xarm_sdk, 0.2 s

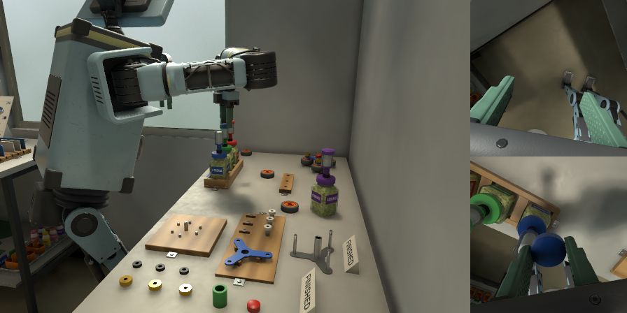R 410 -118 247, -1 0 -100, -10 -99 0, 38. L 392 393 254, 1 0 -100, 1 -100 0, 80. Base. Camera -266 -1178 494, 54 80 -28, 83 -56 0
right.set_servo_cartesian([409.8, -118.0, 246.8, 179.9, 0.6, -5.9])
right.set_gripper_position(297)
left.set_servo_cartesian([392.0, 393.2, 254.4, 179.7, -0.3, 0.6])
left.set_gripper_position(617)
base.move(0.0, 0.0, 0.0)

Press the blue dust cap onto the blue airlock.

right.set_servo_cartesian([407.8, -86.8, 243.8, 180.4, 0.8, -5.2])
right.set_gripper_position(217)
left.set_servo_cartesian([391.8, 392.8, 254.7, 179.7, -0.3, 0.6])
